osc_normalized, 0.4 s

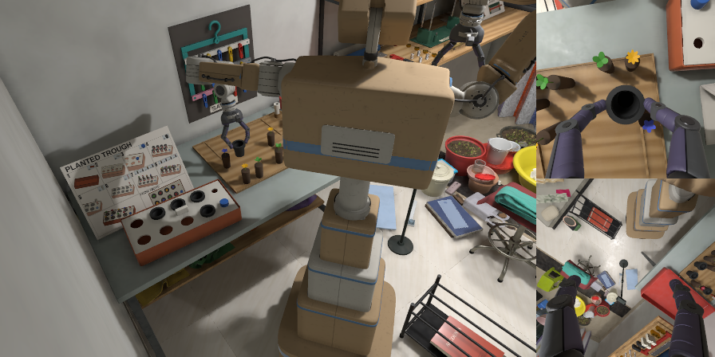R 291 -250 528, 0 0 -100, 0 100 0, 126, tips 0 -74 146, 0 74 147. L 217 512 158, -20 -22 -95, -73 68 0, 50, tips 0 33 146, 0 -34 146. Base. Camera -996 -69 1127, 70 27 -66, 31 -95 -5

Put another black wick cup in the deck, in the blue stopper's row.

[0.000, 0.000, 0.000, 0.000, 0.000, 0.000, -1.00, 0.000, 0.000, 0.000, 0.000, 0.000, 0.000, -0.556, 0.143, 0.025, 0.006, -0.005, -0.107, 0.44, 0.000, 0.000, 0.000, 0.000, 0.000, 0.000, 0.000, 0.000, 0.000]
